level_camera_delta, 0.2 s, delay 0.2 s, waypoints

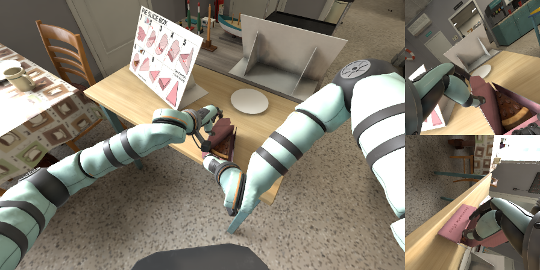R 60 501 282, 36 70 61, -87 2 49, 15, tips 10 20 104, 13 58 105, 5 37 63. L 50 423 362, 37 91 21, -44 37 -82, 25, tips 12 -13 105, 13 -65 105, 5 -37 62. Base. Head -6 45. Camera 556, 1 79 61, 100 -1 0

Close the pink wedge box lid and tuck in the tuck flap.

R501501501500499500501t507500500i499501501m500501500 L504501500492530503500t500500500i500500500m500500501 B500500500
